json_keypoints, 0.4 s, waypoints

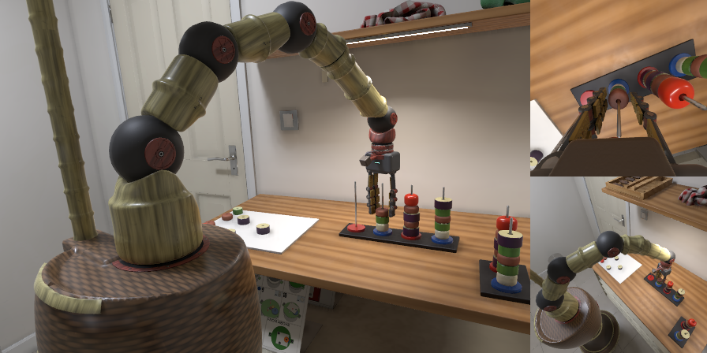R 732 -140 93, 0 0 -100, -18 -98 0, 48. Base. Camera -320 -594 482, 73 65 -23, 65 -76 -8
{"arm": {"points": [731.9, -139.2, 212.9, 738.4, -105.9, 92.8, 726.1, -173.2, 93.0]}, "base": [0.0, 0.0, 0.000]}

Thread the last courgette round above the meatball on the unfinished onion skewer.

{"arm": {"points": [728.5, -126.7, 326.9, 735.0, -93.4, 206.8, 722.7, -160.7, 207.0]}}
